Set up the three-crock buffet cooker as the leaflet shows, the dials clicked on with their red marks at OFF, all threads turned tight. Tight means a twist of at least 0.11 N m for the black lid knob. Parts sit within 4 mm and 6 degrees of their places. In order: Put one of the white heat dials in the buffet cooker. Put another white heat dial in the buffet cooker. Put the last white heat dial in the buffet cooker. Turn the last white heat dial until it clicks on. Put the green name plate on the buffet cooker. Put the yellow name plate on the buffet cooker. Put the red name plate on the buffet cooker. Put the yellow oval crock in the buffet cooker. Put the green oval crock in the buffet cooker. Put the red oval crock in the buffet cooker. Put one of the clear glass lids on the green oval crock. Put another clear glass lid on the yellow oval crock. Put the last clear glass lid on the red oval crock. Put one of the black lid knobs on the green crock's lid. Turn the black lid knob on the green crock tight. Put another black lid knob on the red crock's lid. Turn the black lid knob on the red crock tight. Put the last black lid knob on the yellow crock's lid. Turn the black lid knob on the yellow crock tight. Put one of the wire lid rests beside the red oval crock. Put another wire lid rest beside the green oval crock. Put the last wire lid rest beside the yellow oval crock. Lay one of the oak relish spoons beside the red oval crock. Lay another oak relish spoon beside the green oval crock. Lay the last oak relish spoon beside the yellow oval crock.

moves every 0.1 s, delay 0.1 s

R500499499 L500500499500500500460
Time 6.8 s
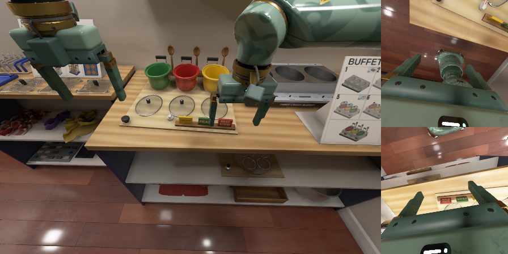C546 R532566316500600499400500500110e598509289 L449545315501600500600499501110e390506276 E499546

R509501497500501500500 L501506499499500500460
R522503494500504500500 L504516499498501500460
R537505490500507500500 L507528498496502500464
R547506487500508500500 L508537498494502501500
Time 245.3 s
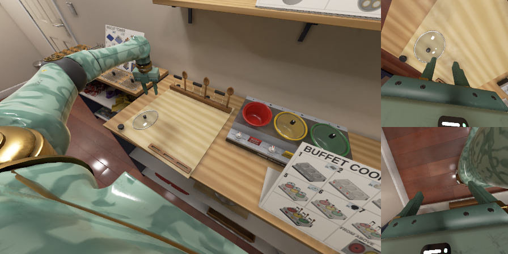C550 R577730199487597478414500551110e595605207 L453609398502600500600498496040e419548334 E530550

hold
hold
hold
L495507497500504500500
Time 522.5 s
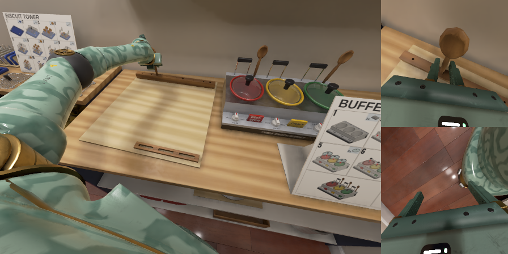C550 R570730188487597478414500551110e593606198 L454593442500564576600498502017e426545334 E530550

L500499500500500500494
L500499500
L499500500500500500496
hold
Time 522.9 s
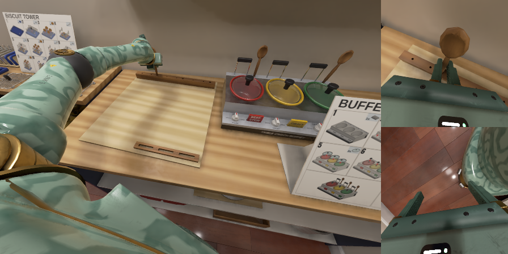C550 R570730188487597478414500551110e593606198 L454593442500565576600497502012e426545334 E530550

L499500500501500500496
hold
hold
L499489500
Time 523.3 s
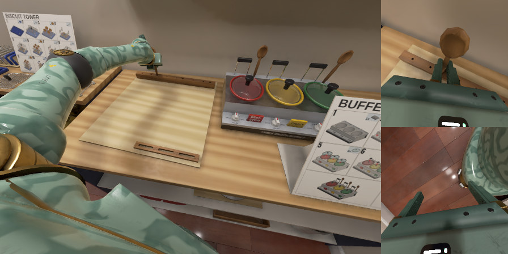C550 R570730189487597478414500551110e593606198 L454593442501564577600497502012e425545334 E530550

L499478500
L499471500
L500473498500499501500
L503476492500496501500e494486498
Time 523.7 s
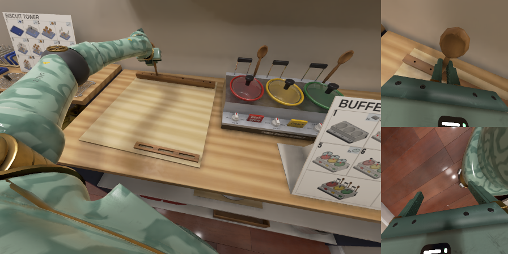C550 R570730188487597478414500551110e593606198 L453584442500564577600497502012e424541334 E530550

L505479484501493500500
L507475476501490500500
L510470469501488501500
L511467465502486501500
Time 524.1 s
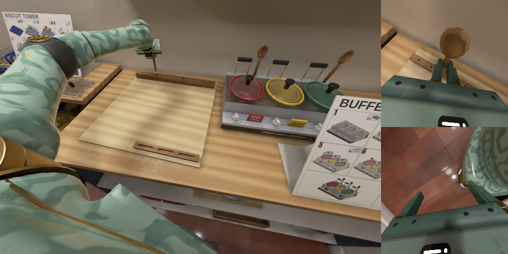C550 R570729188487597477414500551110e594606198 L456574434491563577599498513012e419535332 E530550

L512467465502485501500
L511467465502485501500
L511468467502486502500e508482501
L509473472501488501500
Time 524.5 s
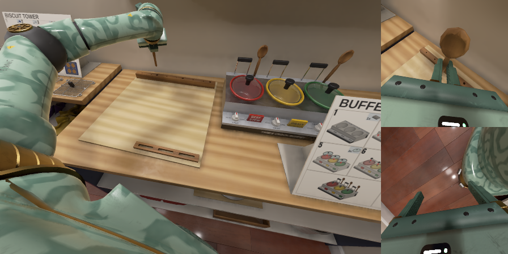C550 R570729188487597478414500551110e593606198 L460560419474560576594499533012e419529331 E530550

L507480479501491501500
L504490488500495501500
hold
hold
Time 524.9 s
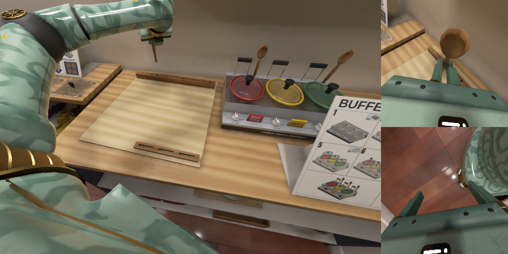C550 R570729188487597478414500551110e593606198 L463553411466559573590500543012e421526332 E530550

hold
L500499499 B500499499
B502495490
B507486473
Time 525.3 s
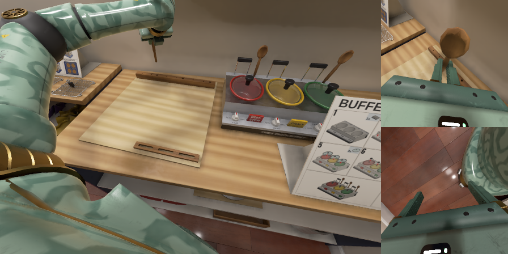C550 R570729188487597478414500551110e594606197 L463553411466559573590500543012e423526332 E530550

B510476456
B512469445
B513467440
B513469443
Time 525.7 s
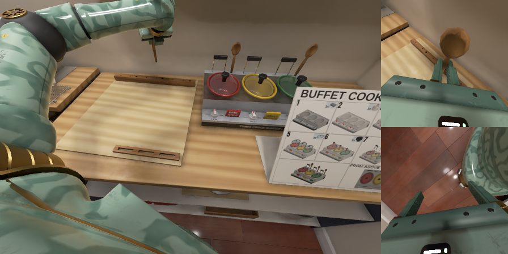C550 R570729188487597477414500551110e594606195 L463553411465559573590500543012e426526333 E530550

L498500500 B511474453
B507483470
B504492485
B506493485
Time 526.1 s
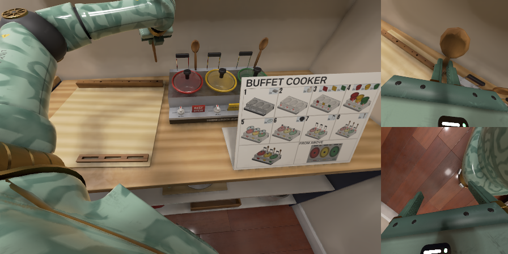C550 R569730189487597478414500551110e593606198 L463553411465559573590501543012e421526332 E530550

B511486470
B517478454
B520473444
B521472441
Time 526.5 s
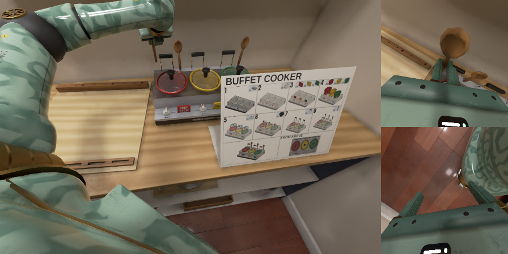C550 R570729188487597477414500551110e595606196 L463553411466559573590500543012e426526334 E530550

B519475445
B515480457
B510487474
hold
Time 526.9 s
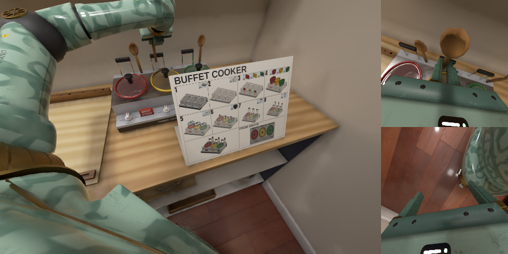C550 R570729188487597478414500551110e593606197 L463553411465559573590500543012e422526332 E530550

hold
hold
hold
hold
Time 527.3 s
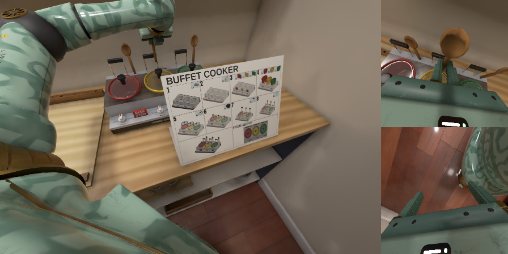C550 R570729188487597478414500551110e594606198 L463553411466559573590500543012e422526332 E530550

hold
hold
hold
hold
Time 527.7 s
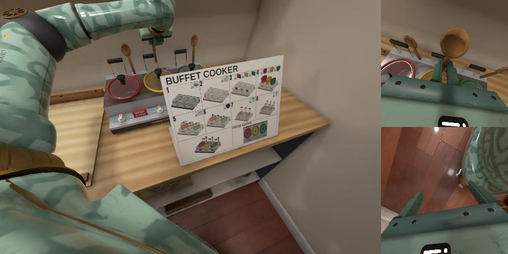C550 R570729188487597478414500551110e593606198 L463553411465559573590500543012e421526332 E530550

L504504506500498500500
L508510513501495500500
L512516519502493501500
L514519521502493501500
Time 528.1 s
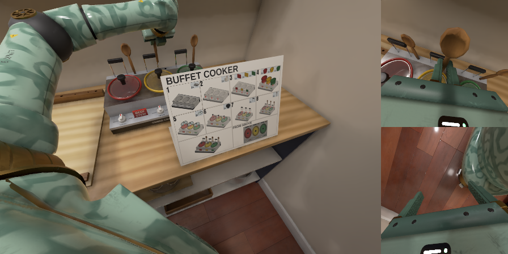C550 R570729188487597478414500551110e593606198 L465556415462559571588500547012e429527335 E530550

L513520519501494501500
L510519515501495501500
L506515508
L503510504501499500500
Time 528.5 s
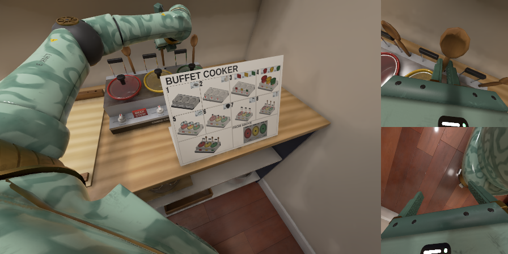C550 R570729188487597477414500551110e593606198 L470565423454557568583501555012e441531337 E530550

L500505501
hold
hold
hold
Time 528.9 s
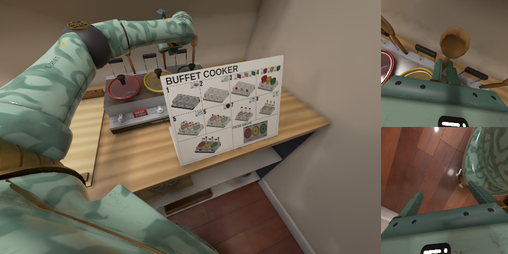C550 R570729188487597478414500551110e593606198 L470567424454557568583500556012e442532337 E530550

hold
L497499508500500499500
L494499516500500498500
L495505515
L497511509
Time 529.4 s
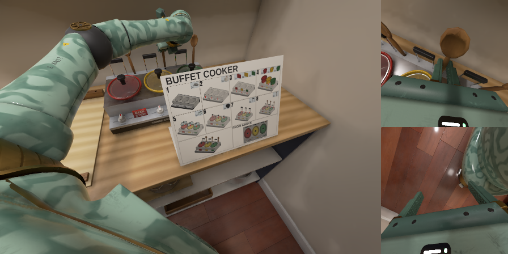C550 R570729188487597478414500551110e593606198 L469567428455558568583499556012e445533338 E530550

L498510505
L499507502
L500506501
L500505500
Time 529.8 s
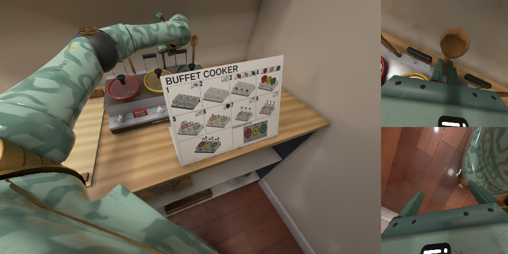C550 R570729188487597478414500551110e593606198 L468571430455558568583499556012e446535338 E530550

hold
L499500500
hold
hold
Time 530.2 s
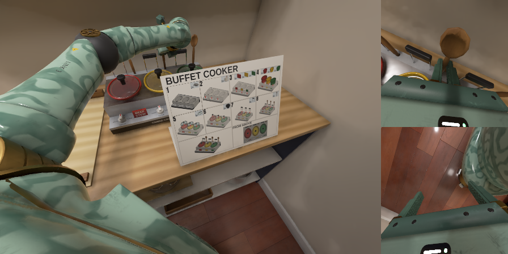C550 R570729188487597478414500551110e593606198 L468572430455558568583499556011e446535338 E530550

L500505500
L500512500
L500515500
L500514499
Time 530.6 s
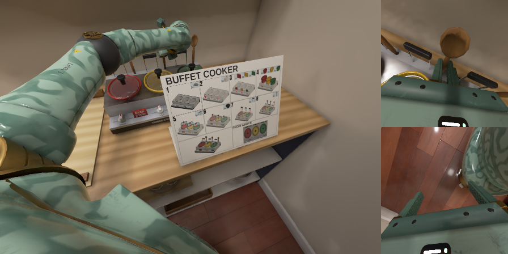C550 R570729188487597478414500551110e593606198 L468576430455558568583499556012e446537338 E530550

L500510499
L499506500e501499500
hold
L500501499
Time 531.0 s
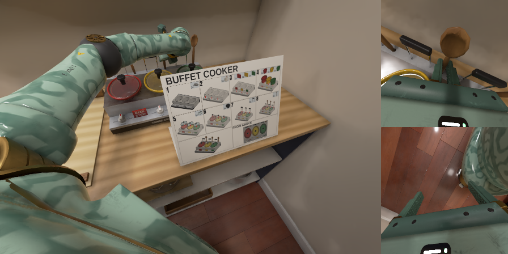C550 R570729189487597478414500551110e593606198 L468579430455558568583499556012e447538338 E530550

hold
hold
L500501500499500499519
hold
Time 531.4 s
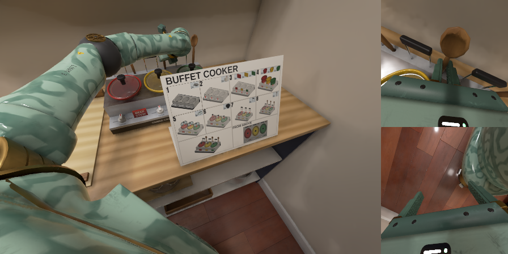C550 R570729188487597478414500551110e593606198 L468580430455558568583499556023e446538338 E530550

hold
hold
L503496495
L508492487
